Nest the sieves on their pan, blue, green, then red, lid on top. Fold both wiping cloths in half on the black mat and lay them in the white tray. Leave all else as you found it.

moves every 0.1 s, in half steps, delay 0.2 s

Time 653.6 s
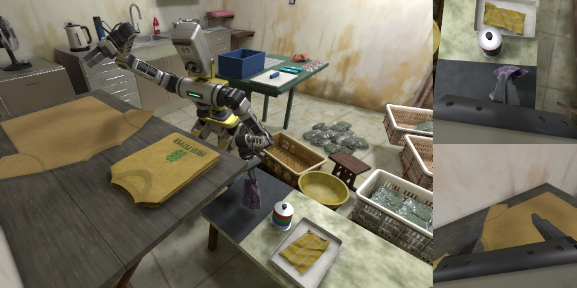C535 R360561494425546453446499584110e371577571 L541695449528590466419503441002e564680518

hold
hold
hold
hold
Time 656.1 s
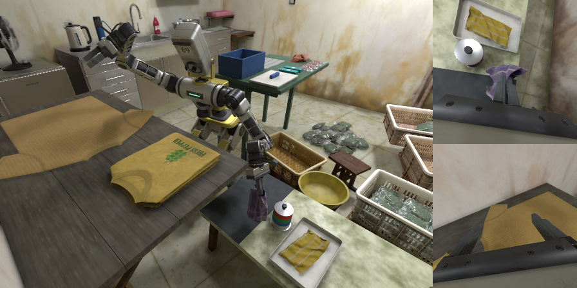C535 R360562495425546453446499584110e371577571 L547692425516588455427480435002e561680508

L564494420e509470453
L570494428498498498500e513466454
L577496435499498494500e514464458
L583498448501500492500e517462464
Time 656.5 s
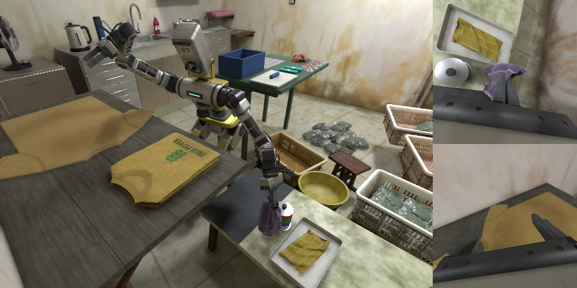C535 R360561495425546453446499584110e371577571 L558691407514586451431473433002e561675498

L587500461504500491500e518460471
L591500478504498489500e520462479
L595502493506500487500e523466488
L596504510509500485500
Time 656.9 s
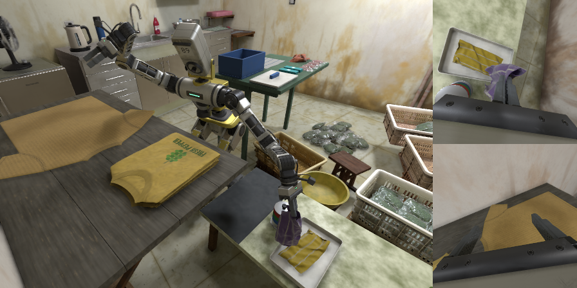C535 R360561494425546453446499584110e371577571 L576690395518586452430477432002e564666489

L594504521509500483500
L584502528509500485500
L571502532510498488500
L556502529508498489500
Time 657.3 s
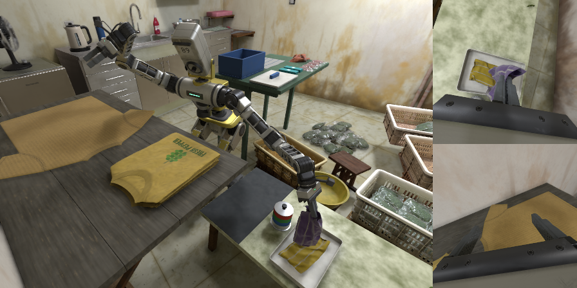C535 R360562494425546453446499584110e371577571 L594691395526586457429486431002e570660489

L544502524506500491500
L533502518505500495500
L522500512503500496500
L509500506503498496500
